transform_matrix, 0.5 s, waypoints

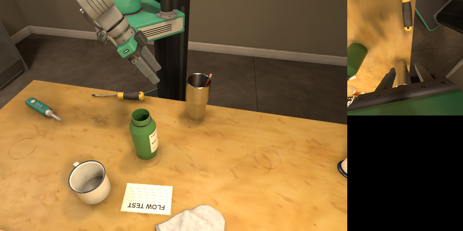R 148 422 894, -44 30 -85, -56 -83 0, 62. Camera 410 950 1300, -37 -59 -72, -84 54 -1
matrix: 0.702 -0.558 -0.443 0.148 -0.471 -0.830 0.300 0.422 -0.535 -0.002 -0.845 0.894; gripper: 0.062

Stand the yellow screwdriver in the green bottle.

matrix: 0.784 -0.620 0.000 0.196 -0.620 -0.784 0.002 0.336 -0.001 -0.002 -1.000 0.798
